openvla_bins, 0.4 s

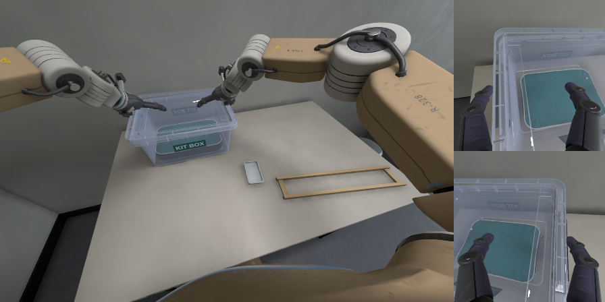R -48 -199 641, -37 5 93, 91 -17 37, 125, tips 0 -70 146, 0 71 146. L -315 -151 585, -1 -2 100, 98 -18 1, 124, tips 0 70 146, 0 -70 147. Base. Head -15 48. Camera 1321, 0 -67 -75

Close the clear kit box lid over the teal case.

126 132 127 129 130 126 222 128 128 128 128 127 128 125 135 130 129 131 126 218 128 128 128 128 128 128 128 128 128 128 128
